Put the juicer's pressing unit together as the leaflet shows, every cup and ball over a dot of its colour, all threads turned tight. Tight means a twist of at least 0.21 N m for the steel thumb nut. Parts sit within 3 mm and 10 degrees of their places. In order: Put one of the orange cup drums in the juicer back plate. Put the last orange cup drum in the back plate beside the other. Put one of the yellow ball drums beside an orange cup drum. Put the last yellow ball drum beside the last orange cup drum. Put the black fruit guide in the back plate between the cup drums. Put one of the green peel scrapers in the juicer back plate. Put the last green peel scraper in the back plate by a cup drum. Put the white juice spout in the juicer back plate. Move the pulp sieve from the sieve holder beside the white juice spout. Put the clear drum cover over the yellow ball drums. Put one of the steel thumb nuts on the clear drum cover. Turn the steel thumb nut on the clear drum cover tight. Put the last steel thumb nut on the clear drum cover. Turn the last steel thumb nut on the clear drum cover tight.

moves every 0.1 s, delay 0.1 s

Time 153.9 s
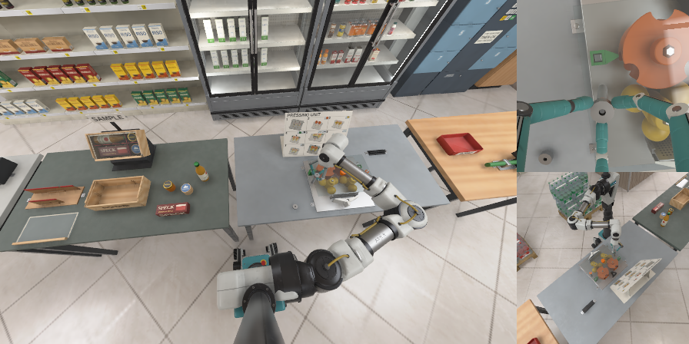C560 R583723371500600500586500450028t500480699i516509699m481509700e629657292

R499499498500461500500t500497500i503502500m498502500
R499499499500444500500t500498500m498502500
R499499499500433500500i502502500e501497499
R499498499500429500500t500499501i502501500m499501500
R499498499500428500500
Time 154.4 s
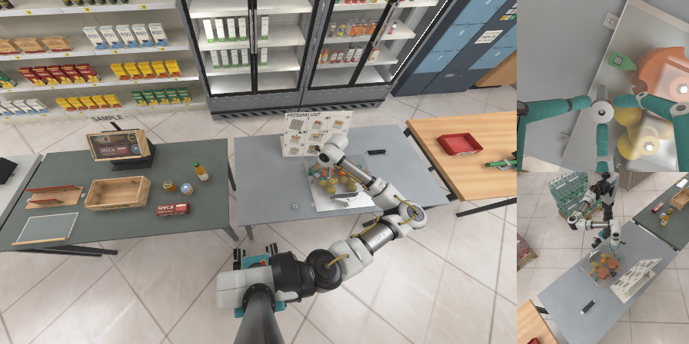C560 R583723371500600500600500508034t500477698i520511699m479512700e629657291

R499498498500427500500t500499501
R499498499500427500500t500499500
R499498499500427500500
R499499499500427500500
R499499499500427500500e500497500
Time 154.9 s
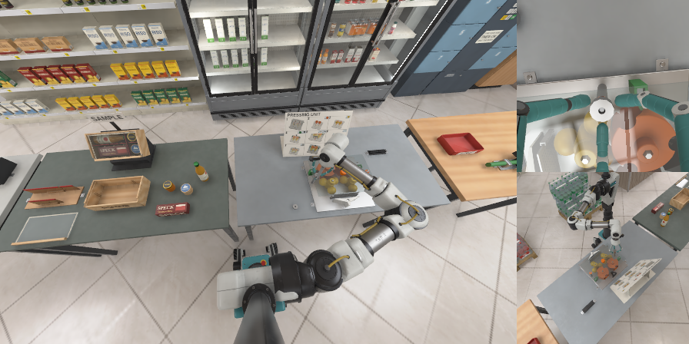C560 R583722371500600500540500591036t500475699i521512699m478512700e629656291

R499499499500427500500
R499498499500427500500
R499499498500427500500
R499498499500427500500
R499498498500427500500
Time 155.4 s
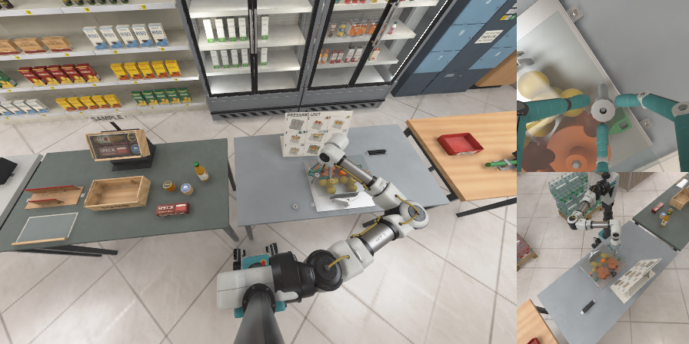C560 R583723371500600500438500578036t500475699i521512699m478512700e629656291

R499499498500427500500
R498499499500427500500e500498500
R499498499501427500500
R499498499501427500500
R499499498500427500500
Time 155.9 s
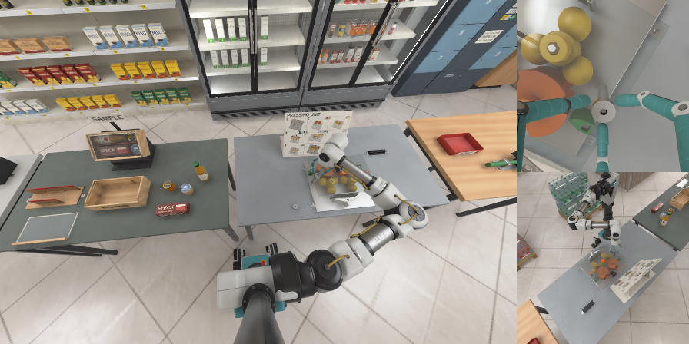C560 R583723371500600500402500482036t500475699i521512699m478512700e629656291

R499499499500427499500
R499498500500427499500
R499498499501427500500e500498500
R499499498500427500500
R499499498500427500500
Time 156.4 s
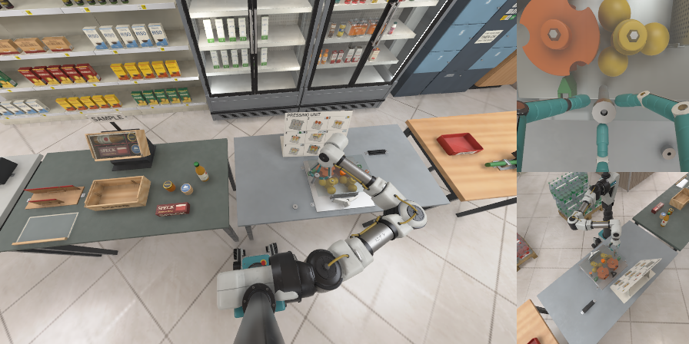C560 R583723371500600500470500405036t500475699i521512699m478512700e629657292

R499498499500431500500
R499499499500451500500
R499498499500474500500
hold
hold
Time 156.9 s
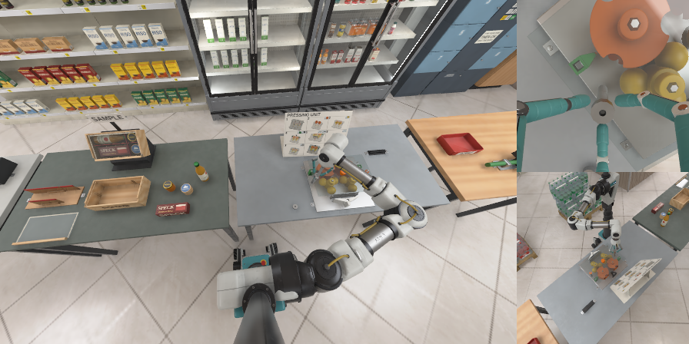C560 R583723371500600500552500415036t500475699i521512699m478512700e629657292

hold
hold
Rt500505500i497498501m505498500
R499499499500502500500t500509500
R499499499500504500500t500504500i496498500m505498500
R499499499500507500500t500504500i495497500m501500500
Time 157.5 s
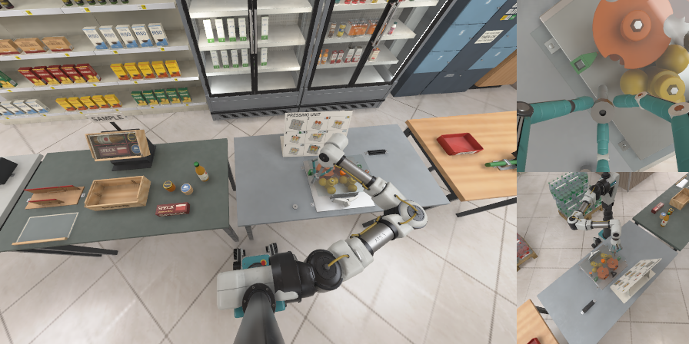C560 R583723371500600500553500415028t500481699i518510700m482511700e629657292

R499499499501511500500t500503499i496498498m504497498
R499499499501518500500t500507498i491495497m510494497
R499499498500536500500t500511497i486492495m515490495
R499498499500554500500t500511497i486492495m515489495e501497499
R499498499500566500500i485493495
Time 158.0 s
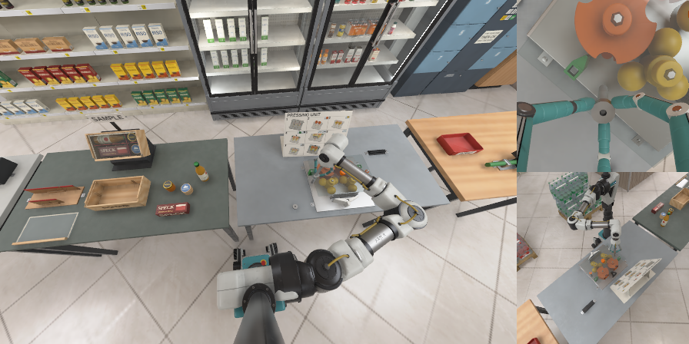C560 R583723371500600500524500403024t500483699i516509699m484511699e629657291

R499498499500570500500t500511496
R499498499500572500500i484492494m514488494
R499498499500573500500t500512496m515488494
R499498499500573500500
R499498499500573500500i483491494m515487494
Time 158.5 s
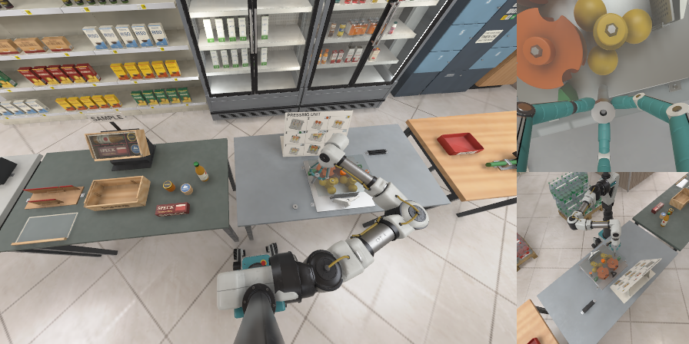C560 R583722371500600500428500430024t500483699i516509699m484511699e629656291

R499498499500572500500t500514496i481490493m517486493e500498500
R499498500500572500500t500515495i479489492m519485492
R499498500500573500500
R499498500500573500500i479490492m518485492
R499498500500573500500
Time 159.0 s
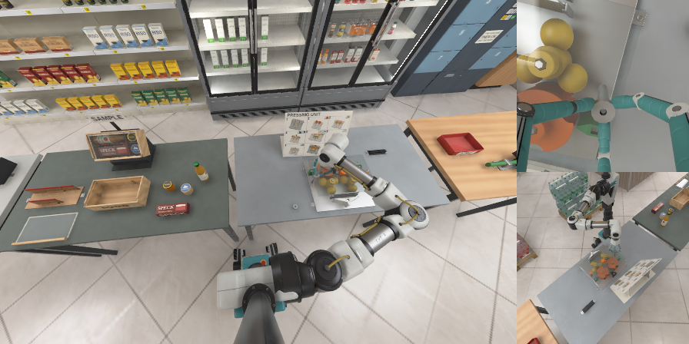C560 R583723371500600500405500530023t500483699i516508699m485511699e629656291

R499498500500573499500
R499498500500573499500e500499500
R499498500500573500500
R500498500501573500500
R500498499501573500500
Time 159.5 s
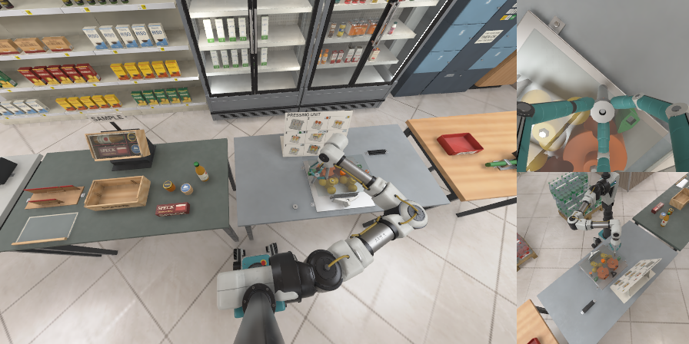C560 R583723371500600500481500598023t500482699i516508699m485510699e629656292

R500498499500573500500
R500498500500573500500e500498500
R500498499500573500500i480491492m517485492
R500498499500573500500
R500498499500572500500
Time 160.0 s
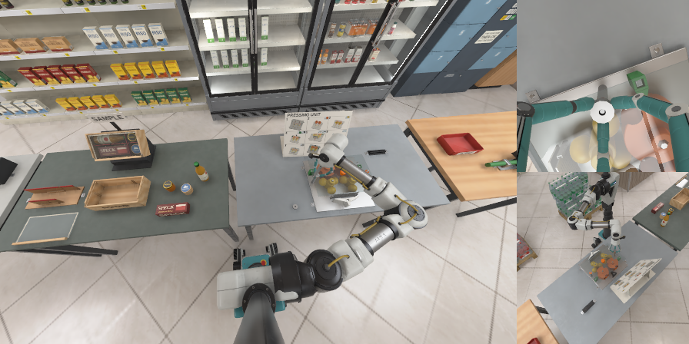C560 R583723371500600500578500563023t500482699i515508699m484509699e629656291

R500498499500572500500
R499498499500573499500
R499498499500569499500e501497499
R499498499500549499500
R499498499501526500500i482490493m519486492
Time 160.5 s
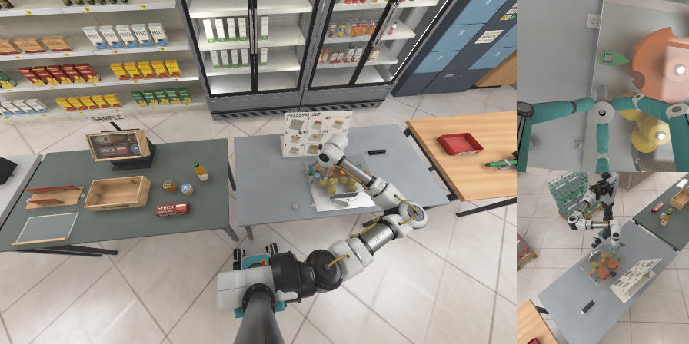C560 R583723371500600500593500464023t500482699i514509699m483509699e629657291

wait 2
Ri483489493m520487492
hold
R499498499500501500500t500508498i491494497m510493497
R499498499500502500500t500499500i499500500m500499500
Ri501501500m499500500
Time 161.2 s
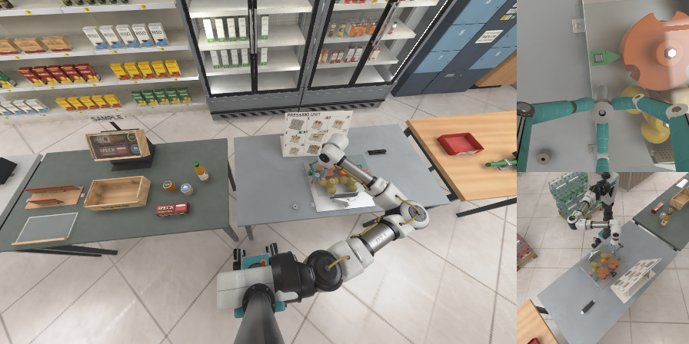C560 R583723371500600500587500451024t500482699i515509699m483509699e629655291

R499498499500500500500t500498500i501501500m499501500
R499499498500494500500t500498500i502501500m499501500
R499499498500486500500t500498500i502501500m498501500
R499499498500471500500t500497500i503502500m497501500
R499498499500452500500i503502500
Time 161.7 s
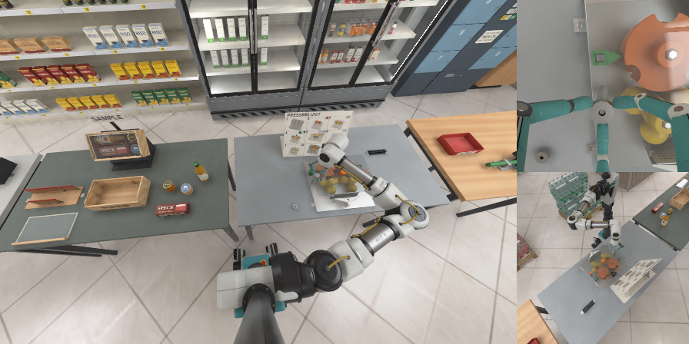C560 R583723371500600500589500455030t500479699i517511699m480511700e629656291

R499498499500438500500t500498500i503501500
R499498499500430500500t500498500
R499499499500428500500
R499499499500427500500i501500500
R499499499500427500500e500498500
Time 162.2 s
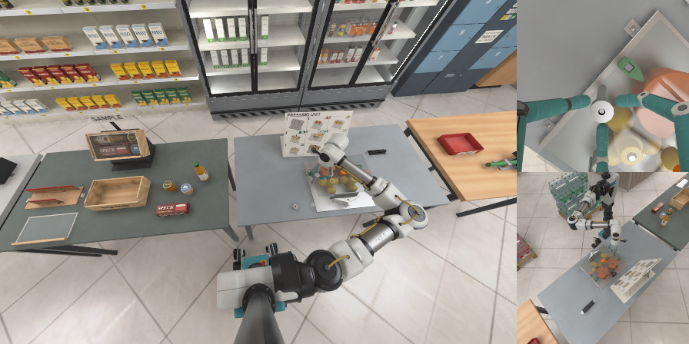C560 R583723371500600500592500539037t500475699i521512699m478512700e629656291

R499498499501427500500
R499498499501427500500
R499499498500427500500
R499499499500427500500
R499499499500427499500
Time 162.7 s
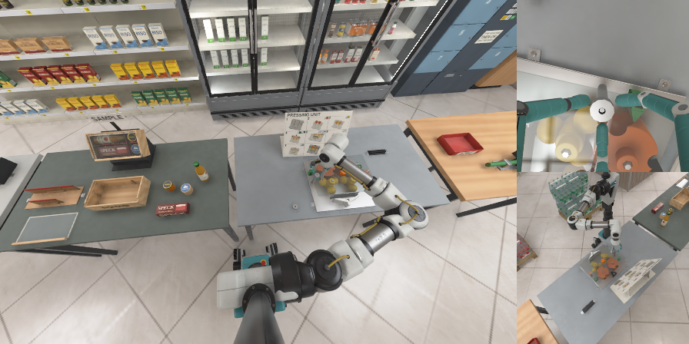C560 R583723371500600500509500600037t500475699i521512699m478512700e629656291

R499498499500427500500e500498500
R499498498500427500500
R499498499500427500500
R499499499500427500500
R499499499500427500500
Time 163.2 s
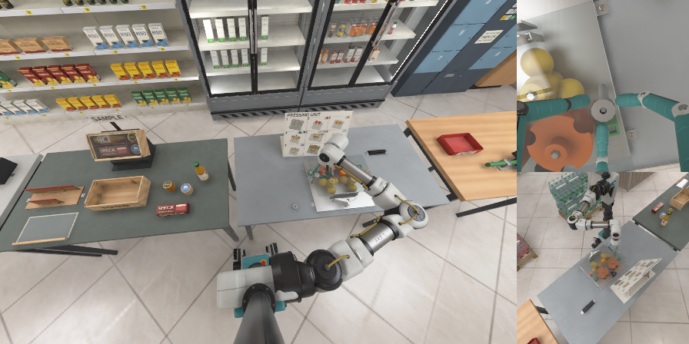C560 R583723371500600500416500554037t500475699i521512699m478512700e629656291

R499498499500427500500
R499498499501427500500e501499498
R499499498501426500500
R499499498501426500500
R499498499500427499500
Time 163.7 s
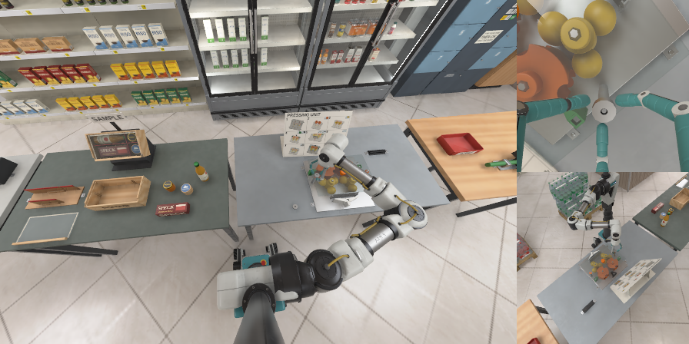C560 R583723371500600500413500451037t500475699i521512699m478512700e629657291

R499498499500427499500
R499499499500427500500e501498499
R499499498500427500500
R499498499500427500500
R499498499500440500500
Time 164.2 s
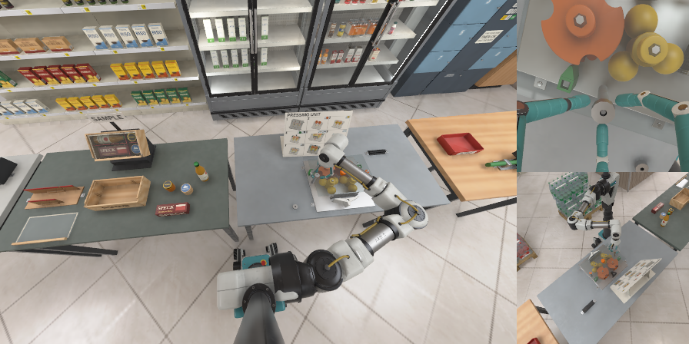C560 R583723371500600500503500400037t500475699i521512699m478512700e629656291

R499498499500463500500
hold
hold
hold
hold
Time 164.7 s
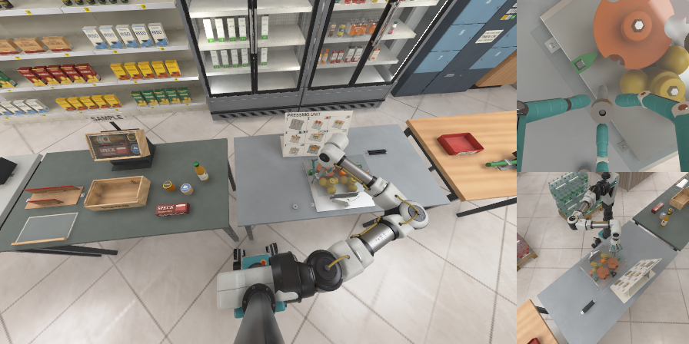C560 R583722371500600500554500416037t500475699i521512699m478512700e629656291

Rt500502500i498499500m504499499
R499499499500502500500t500507500i496498500m506498499
R499499499500504500500t500509500
R498499499500507500500t500504500i496498500m504498500
R499499499500511500500t500499500i496498500m499500500
R499499498500518500500i496498500
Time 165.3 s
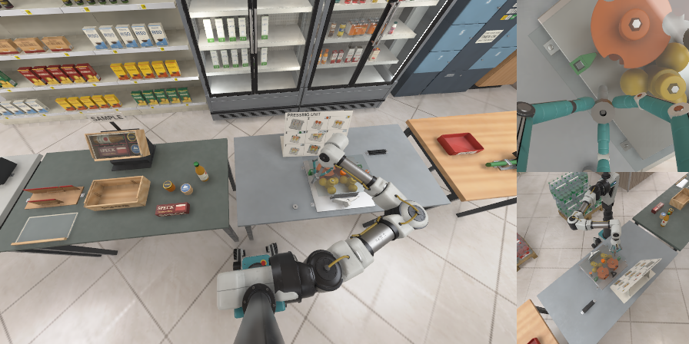C560 R583723371500600500550500413027t500481699i517510699m483511699e629656291

R499499499501536500500t500504499i496498499m504497499
R499498499500553500500t500510498i491495497m511493497e501498498
R498498499500566500500t500514496i484493494m517490494
R498498499500571500500t500511497i485494495m515490495
R498499499500572500500
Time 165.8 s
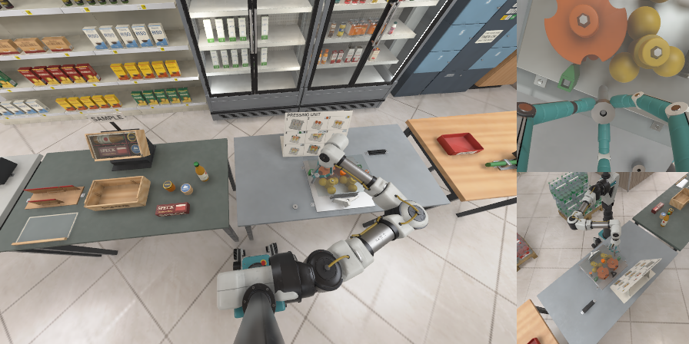C560 R583723371500600500486500401024t500484699i517507699m484512699e629656291

R498498498500573500500i483494494m514488494
R498498499500573500500t500512496i481493493m516487493
R498498499500573500500t500514495i479492492m518486492e500499500
R498498500500573500500t500515495i478492492m519486492
R498498500500573500500
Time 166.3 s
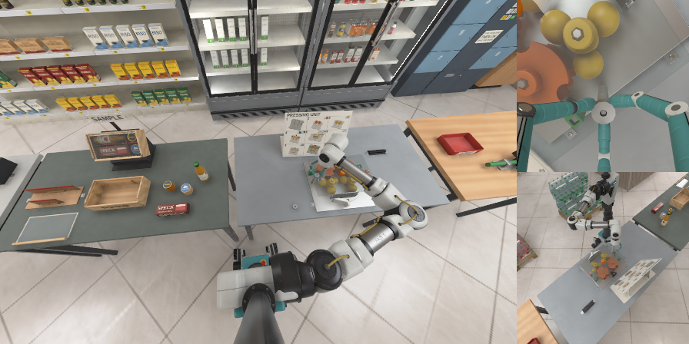C560 R583723371500600500406500466023t500484699i517507699m484511699e629657291

R498498500500573500500i478493492
R498498500500572500500e500499500
R499498501500572499500
R499498501501573499500
R499498501501573500500
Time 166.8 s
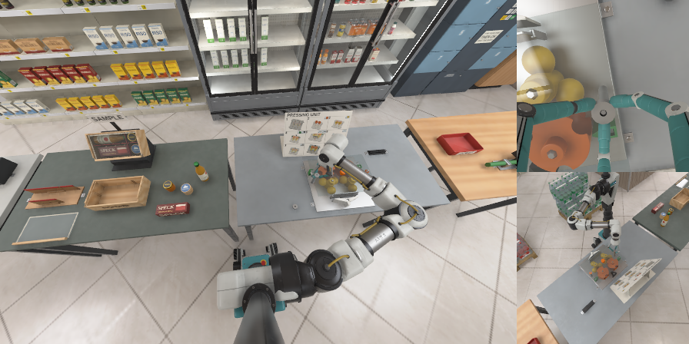C560 R583723371500600499425500567023t500484699i517507699m485511699e629656292

R500498501501573500500
R500498501501573500500e500498500
R500498501500573500500i477494492m519485492
R500498501500573500500
R501498500501573500500
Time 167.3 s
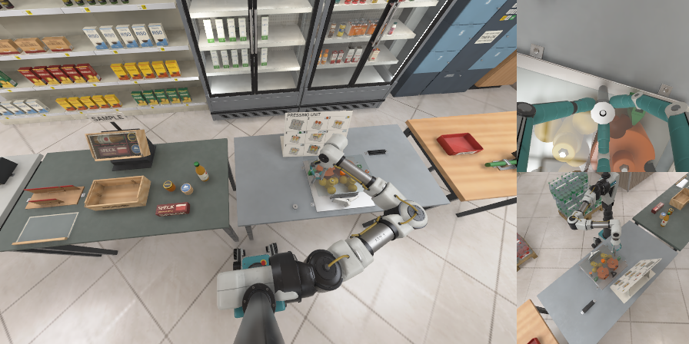C560 R583723371500600500524500597023t500483699i516507699m484510699e629657292

R501498500501573500500
R501498499501573500500
R501498499500573500500e500498500
R501498499500573500500
R501498499500573500500i479494493m520487492
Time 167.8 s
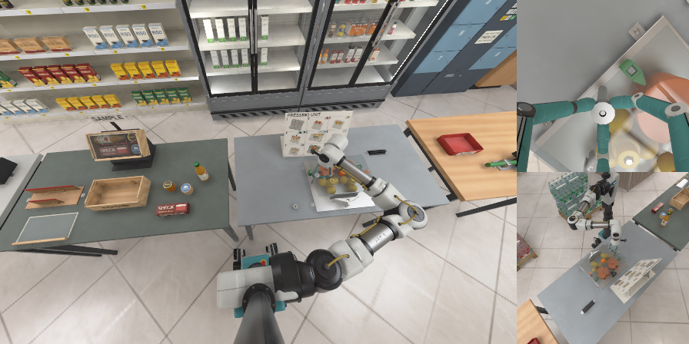C560 R583724371500600500597500525023t500483699i515507699m483510699e630657291

R501498498500569500500
R500498498500549500500
R500498498500527499500
hold
hold
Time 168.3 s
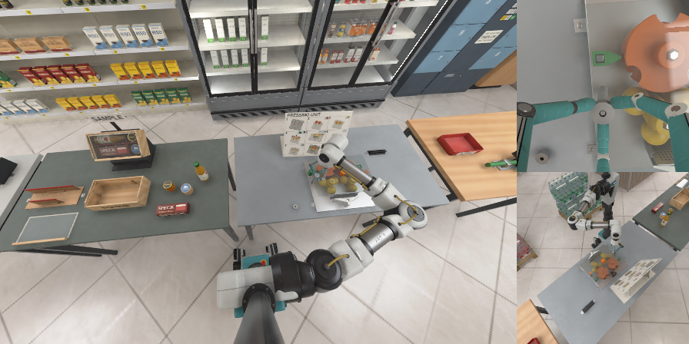C560 R583724371500600500588500452023t500484699i515507699m483510699e629657291

R500498498500500500500m521488492
hold
R500498498500500500500t500508498i489497497m511494497
R500498498500502500500t500499500i500499500m500499500
Ri501500500m499500500
R500499498500499500500t500499500i501501500m499501500
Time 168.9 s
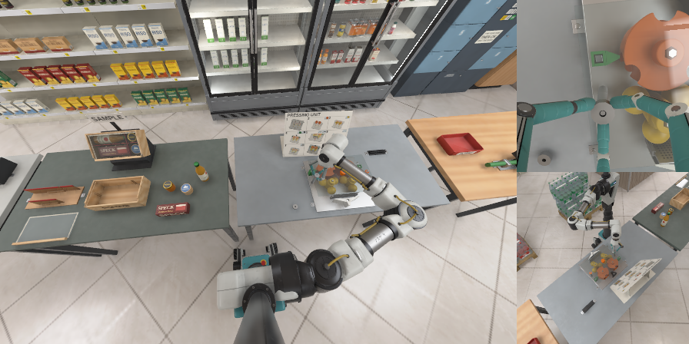C560 R583723371500600500587500450024t500483699i516508699m483511700e629657291

R499499498500493500500t500499500i501502500m498501500
R499499498500485500500t500498500i502502500m498501500
R499498498500471500500t500494500i504504500m496502500
R499498499500453500500t500494500m498501500e501498499
R499498499500438500500t500496500
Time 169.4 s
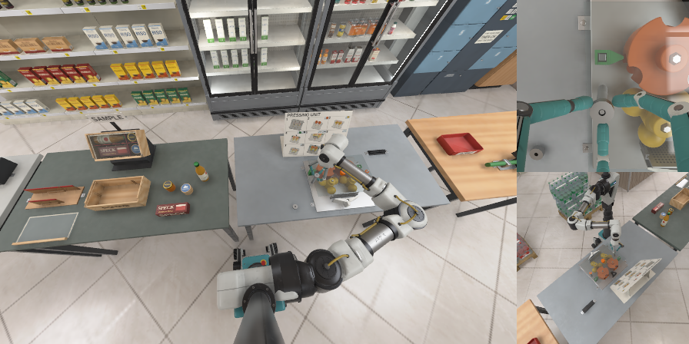C560 R583724371500600500593500464032t500478699i519510699m480512700e629657291

R499498500500430500500t500499500i501501500
R499498499500428500500
R499499499501427500500
R499499499501427500500e501498498
R499499499500427500500
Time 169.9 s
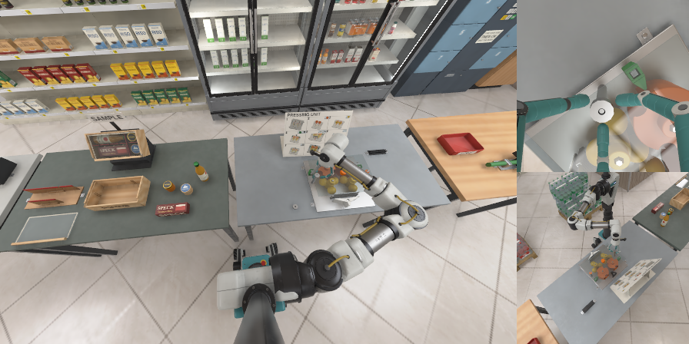C560 R583723371500600500582500558038t500474699i522512699m478513700e629656291

R498498499500427500500
R498499499500427500500
R499498499500426500500
R499498498500426500500
R499498499500427500500e500498500
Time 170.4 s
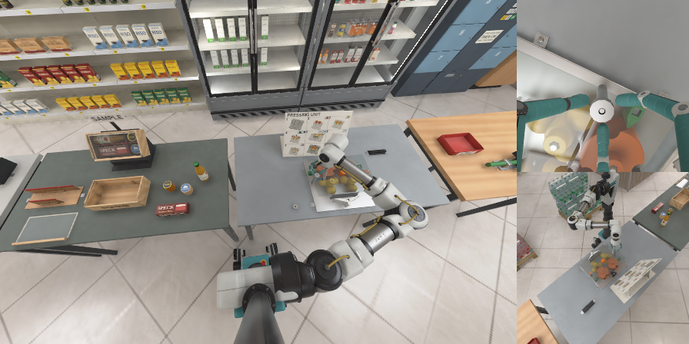C560 R583723371500600500487500599038t500474699i522512699m478513700e629656291

R499498499500427500500
R499498499501427500500
R499499498500427500500
R499499499500427499500
R499499499500427499500
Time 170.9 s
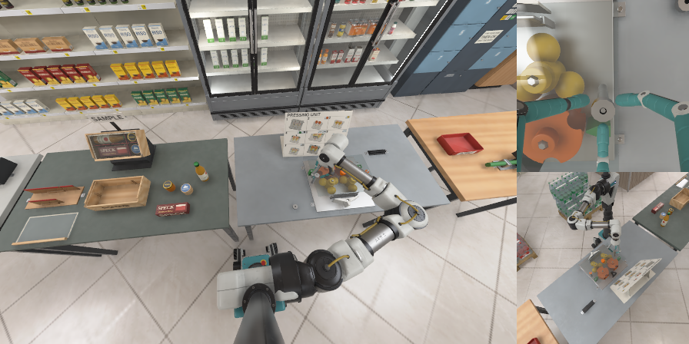C560 R583723371500600500406500534038t500474699i522512699m478513700e629656291

R499499499500427500500e500498500
R499499498500427500500
R499498499500427500500
R499498499501426500500
R499499499500426500500
